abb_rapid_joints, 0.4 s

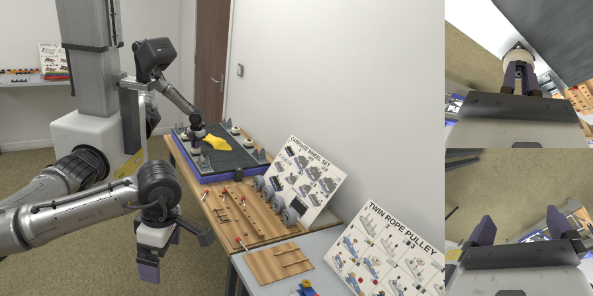R joints 151 73 -130 107 111 -104 31, 406 -448 437, 0 0 -100, 0 -100 0, 94. L joints 56 121 -97 116 90 -49 -115, 142 631 123, 0 0 -100, 95 -32 0, 15. Torso joints 346. Base. Camera 602 -872 932, -18 87 -46, 97 23 7
T_ROB_R: MoveAbsJ [150.7,72.9,-129.7,107.4,110.6,-103.7,31.1], vmax, fine, tool0;
T_ROB_R: g_MoveTo 94.0;
T_ROB_L: MoveAbsJ [56.0,121.2,-97.3,116.0,90.3,-49.4,-115.3], vmax, fine, tool0;
T_ROB_L: g_MoveTo 15.2;
Set_torso [346.4];
Set_base [0.0,0.0,0.0];

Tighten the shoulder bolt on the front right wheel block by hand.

T_ROB_L: MoveAbsJ [56.1,121.3,-97.1,115.9,90.7,-49.6,-146.9], vmax, fine, tool0;
T_ROB_L: g_MoveTo 0.2;
Set_base [-0.1,0.1,0.0];
